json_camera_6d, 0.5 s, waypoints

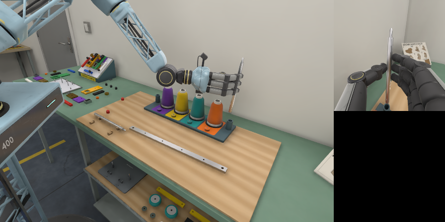R 275 -119 770, 99 12 -11, -15 49 -86, 8, tips 0 -17 174, 30 14 178, 0 14 178, -30 14 177. Base. Camera 526, 2 -87 -49
{"arm": {"position": [0.275, -0.119, 0.770], "rotation": [0.047, -0.864, -0.502, -0.149, 0.491, -0.858], "gripper": 0.008, "thumb": [0.000, -0.017, 0.174], "index": [0.030, 0.014, 0.178], "middle": [0.000, 0.014, 0.178], "ring": [-0.030, 0.014, 0.177]}, "base": [0.000, 0.000, 0.000]}

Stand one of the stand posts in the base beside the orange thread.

{"arm": {"position": [0.279, -0.085, 0.789], "rotation": [0.037, -0.865, -0.500, -0.141, 0.491, -0.860], "gripper": 0.000, "thumb": [0.000, 0.002, 0.165], "index": [0.030, 0.003, 0.173], "middle": [0.000, 0.003, 0.173], "ring": [-0.030, 0.005, 0.173]}, "base": [0.000, 0.000, 0.000]}
